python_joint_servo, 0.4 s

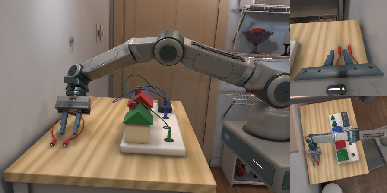R joints 8 67 -20 52 63 84 59, 740 -35 39, 8 71 -70, 99 -11 0, 30. Torso joints 502. Base. Camera 608 735 352, -14 -96 -24, -99 13 5
arm.servo_j([0.139, 1.172, -0.351, 0.900, 1.100, 1.471, 1.025])
arm.gripper.move(0.030)
torso.move(0.502)
base.move(0.000, 0.000, 0.000)

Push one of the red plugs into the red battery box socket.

arm.servo_j([0.115, 1.186, -0.383, 0.892, 1.134, 1.475, 1.027])
